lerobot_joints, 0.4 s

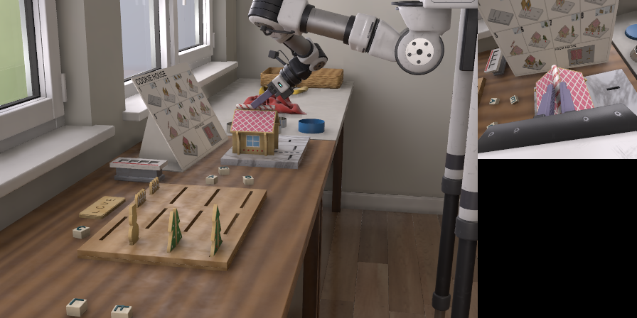R joints 0 106 111 114 129 87 -121, 683 -357 169, 77 -1 -64, -1 -100 0, 12. Torso joints 651. Base. Camera 337 1532 511, 20 -94 -26, -98 -21 0
{"j1.pos": 0.0, "j2.pos": 106.2, "j3.pos": 110.5, "j4.pos": 114.2, "j5.pos": 129.3, "j6.pos": 87.3, "j7.pos": -121.1, "grip.pos": 11, "t1.pos": 651.2, "forward.pos": 0.0, "left.pos": 0.0, "turn_left.pos": 0.0}

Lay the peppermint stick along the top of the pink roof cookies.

{"j1.pos": 0.2, "j2.pos": 105.8, "j3.pos": 110.9, "j4.pos": 114.1, "j5.pos": 129.8, "j6.pos": 87.3, "j7.pos": -121.3, "grip.pos": 17, "t1.pos": 651.2, "forward.pos": 0.0, "left.pos": 0.0, "turn_left.pos": 0.0}
